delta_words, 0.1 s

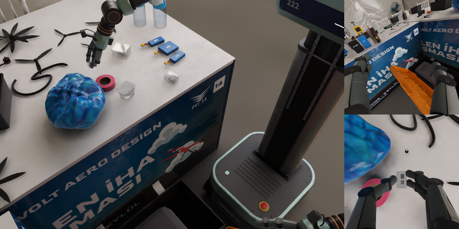R -342 790 941, -48 86 -17, -32 1 95, 18, tips 0 -18 145, 12 16 146, -12 16 146. L 234 772 209, -94 29 -17, -6 36 93, 126, tips 0 75 145, 12 -74 147, -12 -74 147. Camera 862, -1 77 64, 100 1 0

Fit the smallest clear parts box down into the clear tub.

R right 14 up 21 near 14 tipaway 8 ccw 2 tipleft 5 close 15t500507498i500494498m500494498 L right 0
